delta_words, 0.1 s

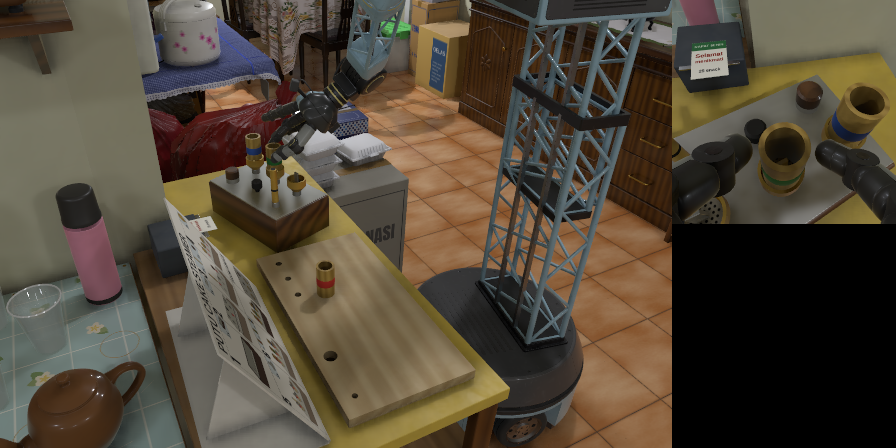R -147 607 1256, -76 63 -16, -21 0 98, 48, tips 0 -36 176, 30 123 159, 0 34 178, -30 124 157. Camera 1595, 0 55 83, 100 1 0

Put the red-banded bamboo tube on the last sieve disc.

R right 2 up 26 near 6 tipaway 0 open 4t500498500i500502498m500502500r500500500
